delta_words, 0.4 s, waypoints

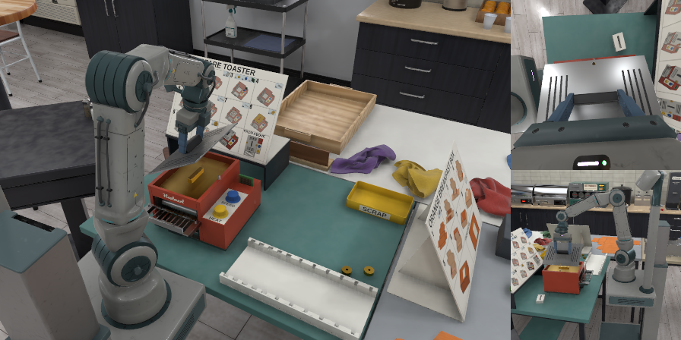R -185 641 1048, -17 98 8, 44 0 90, 80. Base. Camera 913, 0 58 82, 100 0 0

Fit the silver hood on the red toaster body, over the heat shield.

R left 9 down 33 away 4 tipaway 9 tipleft 20 close 18 B500500500
